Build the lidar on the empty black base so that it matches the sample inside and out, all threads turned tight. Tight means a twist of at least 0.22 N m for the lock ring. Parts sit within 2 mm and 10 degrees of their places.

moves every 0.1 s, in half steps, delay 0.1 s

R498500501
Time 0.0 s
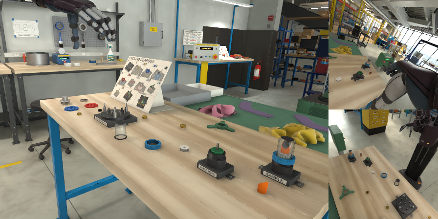C517 R458502390531593520593475474081t513490603i518589604m503590605r489590602l476588586e434437329

B503499499
B510496497
B521491493
B532487489
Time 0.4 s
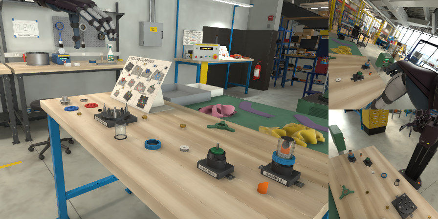C517 R463502391532593520593474472081t513490603i518589604m503590605r489590602l476588586e437437330

B542483486
B549480484
B556476482
B560475480
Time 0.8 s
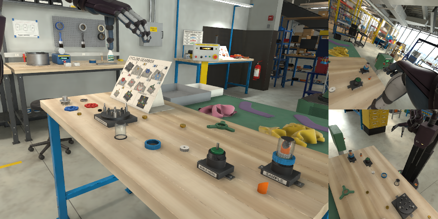C517 R483502397532593518591474469081t513490603i518589604m503590605r489590602l476588586e456437337

B563473479
B563473479
B563473479
B560475480
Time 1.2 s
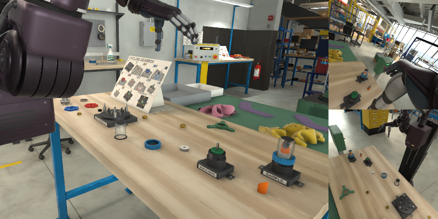C517 R513502403533593516589475463081t513490603i518589604m503590605r489590602l476588586e482437345

B554477482
B548480484
B540484486
B531488489
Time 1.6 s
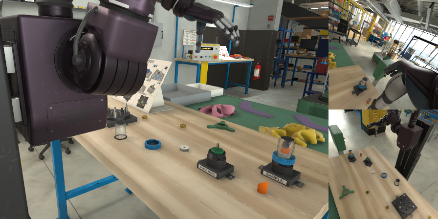C517 R538503407534593514587475458081t513490603i518589604m503590605r489590602l476588586e502437350

B520492493
B510496497
hold
hold
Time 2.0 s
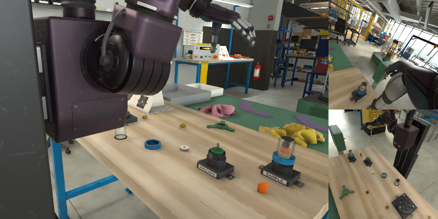C517 R542502408534593514587475458081t513490603i518589604m503590605r489590602l476588586e507437352

hold
hold
hold
hold
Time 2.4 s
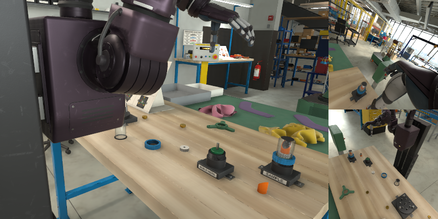C517 R542502408534593514587475458081t513490603i518589604m503590605r489590602l476588586e507437352

hold
hold
R497502503
R496506507495494503500
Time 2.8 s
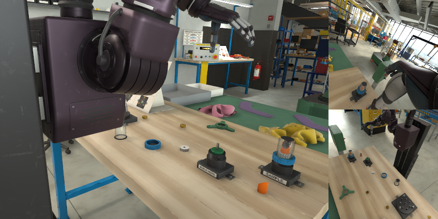C517 R542502408534593514587475458081t513490603i518589604m503590605r489590602l476588586e507437352

R493514511490488508500
R491520516484482514500
R487528524476474518500
R482536528471466521500
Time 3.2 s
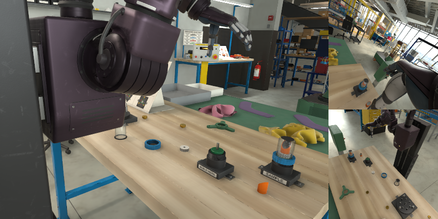C517 R540507411522597505595480475081t513490603i518589604m503590605r489590602l476588586e511438354

R479544532469460525500
R475550533467452530500
R472552534464444534500
R468554533462438535500
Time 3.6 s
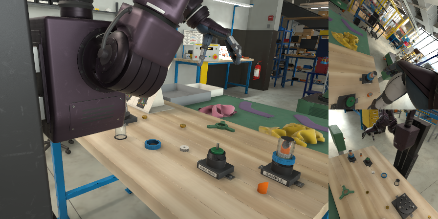C517 R535516416505599488600496507081t513490603i518589604m503590605r489590602l476588586e521443360

R466556534463432538500
R462556533467424539500
R463556531471420540500
R465554530475416541500
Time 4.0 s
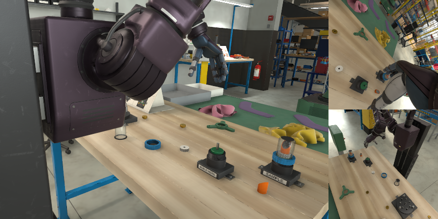C517 R527529422492591460575532558081t513490603i518589604m503590605r489590602l476588586e533453366

R467554530479414540500
R467552529485412540500
R472552528494412538500
R476550527502414538500
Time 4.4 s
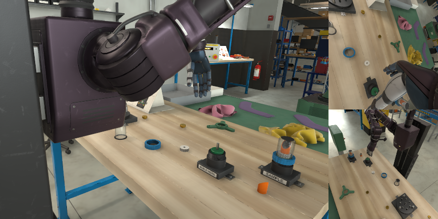C517 R521538427496585448525551582081t513490603i518589604m503590605r489590602l476588586e545469372

R483548526507416535500
R485548525514420533500
R489548524519426530500
R492546523524432527500
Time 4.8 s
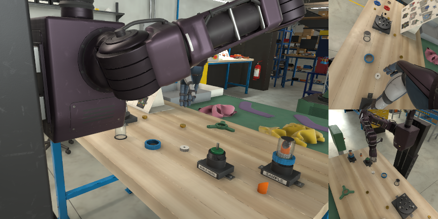C517 R519549433504589455465543583081t513490603i518589604m503590605r489590602l476588586e553487374

R496544524527438524500
R499544520528446518500
R501542519529452516500
R502540517529458514500
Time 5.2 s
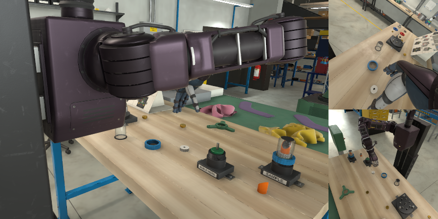C517 R519558438504597475429521568081t513490603i518589604m503590605r489590602l476588586e557502373

R500536515528466512500
R501532513525472507500
R501526511521478506500
R502522507517482505500
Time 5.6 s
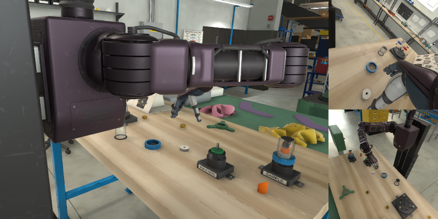C517 R520565441501600493415504553081t513490603i518589604m503590605r489590602l476588586e559513371

R501516504512488503500
R499510502508492500500
R498504501
R498502501
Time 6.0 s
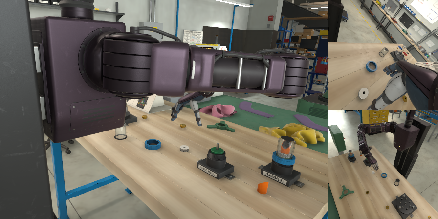C517 R521567442500600500412500548081t513490603i518589604m503590605r489590602l476588586e559516370

R498500501500500500500
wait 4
R496498501
R494498500
hold
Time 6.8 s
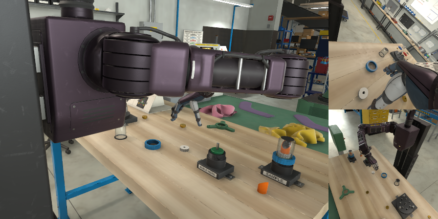C517 R520567442500600500412500548081t513490603i518589604m503590605r489590602l476588586e559516370

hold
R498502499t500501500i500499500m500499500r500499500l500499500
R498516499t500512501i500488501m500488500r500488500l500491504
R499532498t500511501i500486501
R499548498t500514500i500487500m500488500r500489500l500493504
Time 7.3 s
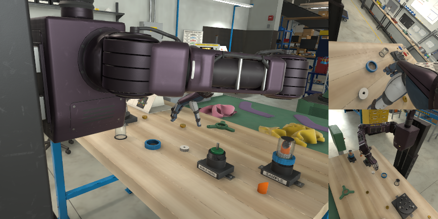C517 R520569442500600500412500548074t513496604i518581605m503583605r490583602l476583588e559518370

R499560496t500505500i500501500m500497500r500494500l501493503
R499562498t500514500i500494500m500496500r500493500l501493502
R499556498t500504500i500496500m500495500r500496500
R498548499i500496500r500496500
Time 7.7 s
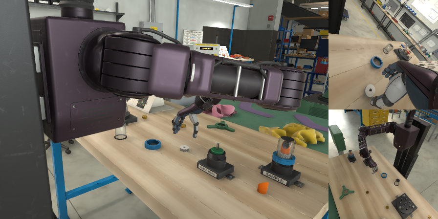C517 R520581441500600500412500548053t513509605i518573606m503575605r490573602l477573592e558525370

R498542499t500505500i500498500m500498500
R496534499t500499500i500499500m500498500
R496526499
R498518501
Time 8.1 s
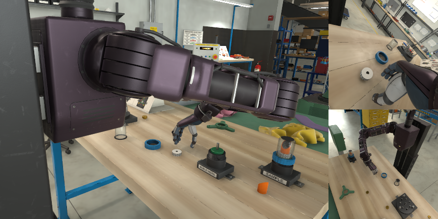C517 R520589441500600500412500548047t513511605i518570605m503571605r490570602l477573592e556530370

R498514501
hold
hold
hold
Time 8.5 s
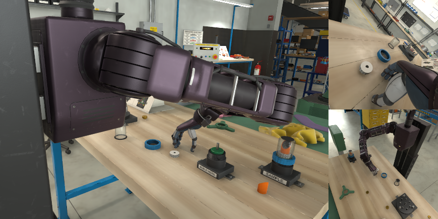C517 R520592441500600500412500548049t513509604i518570605m503570605r490570602l477573592e556531370

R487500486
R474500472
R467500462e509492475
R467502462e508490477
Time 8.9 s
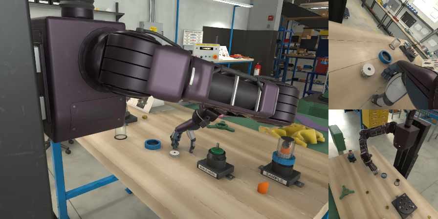C517 R518592437500600500412500548049t513509604i518570605m503570605r490570602l477573592e557530367

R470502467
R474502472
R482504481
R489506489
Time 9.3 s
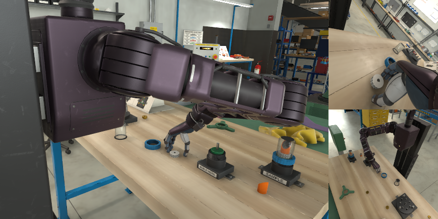C517 R512592431500600501412500548049t513509604i517570605m503570605r490570602l477573592e558529364

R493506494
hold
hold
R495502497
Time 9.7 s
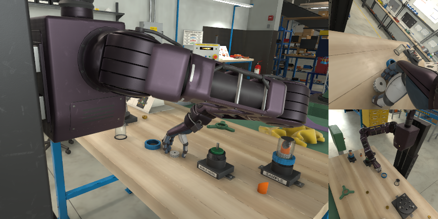C517 R511592430500600500412500548049t512508604i517570605m503570605r490570602l477573592e558529363

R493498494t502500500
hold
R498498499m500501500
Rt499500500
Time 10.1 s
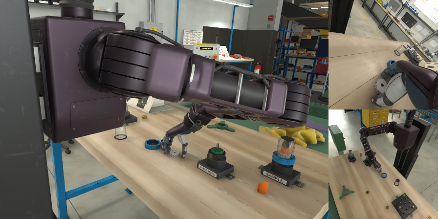C517 R511592429500600500412500548049t513508604i518570605m503570605r490570602l477573592e558529363

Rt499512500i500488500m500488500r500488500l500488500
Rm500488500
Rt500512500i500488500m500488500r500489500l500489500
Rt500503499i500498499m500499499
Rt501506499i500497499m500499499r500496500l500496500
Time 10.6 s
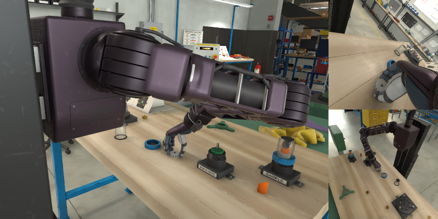C517 R511592429500600500412500548029t512518605i518559606m503560606r490558602l477559592e558529363

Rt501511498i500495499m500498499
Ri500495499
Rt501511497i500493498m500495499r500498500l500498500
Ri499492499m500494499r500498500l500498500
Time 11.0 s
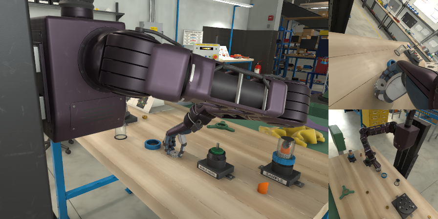C517 R511592429500600500412500548027t513520604i518559605m503560605r490555602l477557592e558529363

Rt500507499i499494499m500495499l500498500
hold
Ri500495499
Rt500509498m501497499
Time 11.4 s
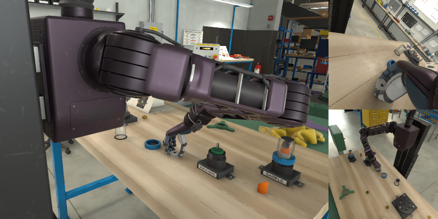C517 R511592429500600500412500548027t513519605i517558605m503559605r490553602l477555592e558529363

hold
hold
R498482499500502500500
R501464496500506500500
